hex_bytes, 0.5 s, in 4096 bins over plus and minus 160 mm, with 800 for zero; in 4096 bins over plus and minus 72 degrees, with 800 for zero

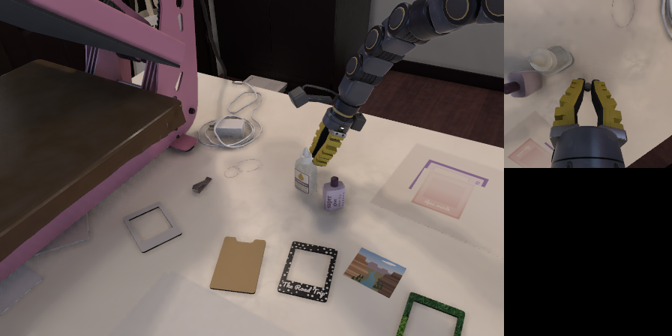R 91 493 639, -41 91 -6, -13 1 99, 5. Camera 536, -4 63 78, 100 7 0

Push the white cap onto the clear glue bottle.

7705EF4957938048F0FFF
